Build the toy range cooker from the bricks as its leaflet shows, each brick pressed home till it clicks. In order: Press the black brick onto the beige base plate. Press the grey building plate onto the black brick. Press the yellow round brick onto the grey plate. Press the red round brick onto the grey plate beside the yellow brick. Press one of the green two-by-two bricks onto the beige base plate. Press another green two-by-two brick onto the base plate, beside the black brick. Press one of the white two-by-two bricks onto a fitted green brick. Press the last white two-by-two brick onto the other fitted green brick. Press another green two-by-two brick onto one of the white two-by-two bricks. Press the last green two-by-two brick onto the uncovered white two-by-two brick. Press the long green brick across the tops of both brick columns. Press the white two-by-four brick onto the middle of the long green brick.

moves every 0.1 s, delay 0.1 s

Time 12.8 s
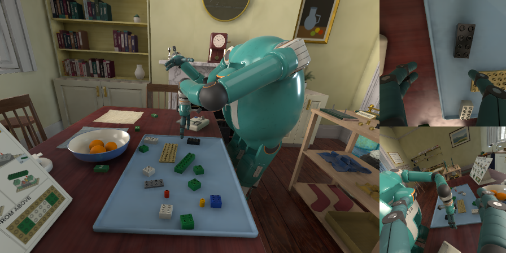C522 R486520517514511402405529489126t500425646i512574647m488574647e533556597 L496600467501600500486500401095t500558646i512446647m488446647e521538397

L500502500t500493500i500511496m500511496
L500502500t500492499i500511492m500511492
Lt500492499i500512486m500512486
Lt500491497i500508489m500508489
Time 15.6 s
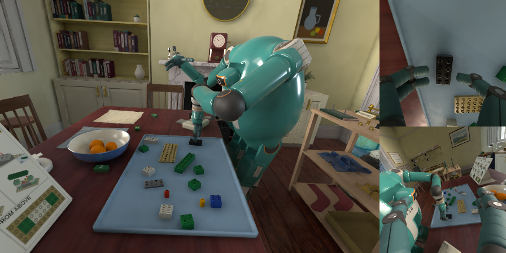C522 R486520517514511402405529489126t500425646i512574647m488574647e533556597 L512605453500600500486500401043t500531630i512471631m488471631e531541382

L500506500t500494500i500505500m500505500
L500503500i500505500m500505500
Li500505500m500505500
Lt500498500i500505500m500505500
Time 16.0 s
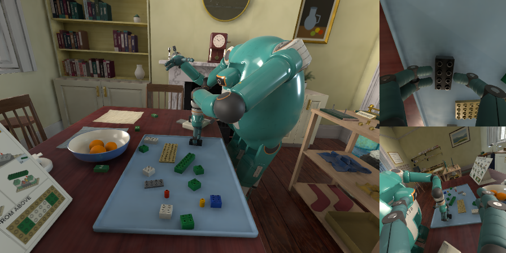C522 R486520517514511402405529489126t500425646i512574647m488574647e533556597 L512607454500600500486500401032t500525630i512476631m488476631e531542382

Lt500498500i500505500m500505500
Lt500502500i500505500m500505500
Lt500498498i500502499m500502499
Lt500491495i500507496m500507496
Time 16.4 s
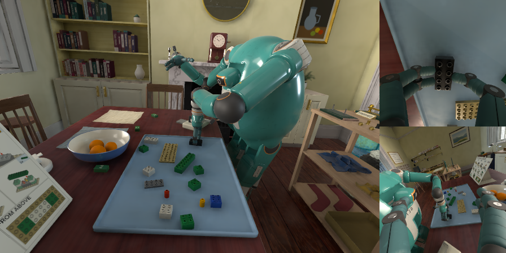C522 R486520517514511402405529489126t500425646i512574647m488574647e533556597 L512607454500600500486500401028t500526630i512480631m488480631e531542382

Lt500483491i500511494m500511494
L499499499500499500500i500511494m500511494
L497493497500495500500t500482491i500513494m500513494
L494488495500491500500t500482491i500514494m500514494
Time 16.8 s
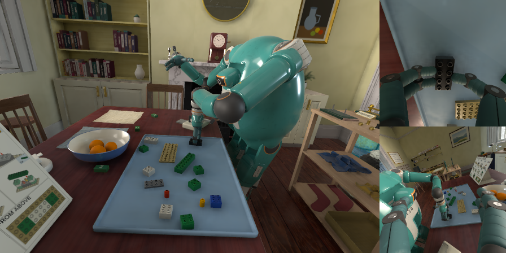C522 R486520517514511402405529489126t500425646i512574647m488574647e533556597 L512607453500600500488500401025t500524629i512481630m488481630e531542382

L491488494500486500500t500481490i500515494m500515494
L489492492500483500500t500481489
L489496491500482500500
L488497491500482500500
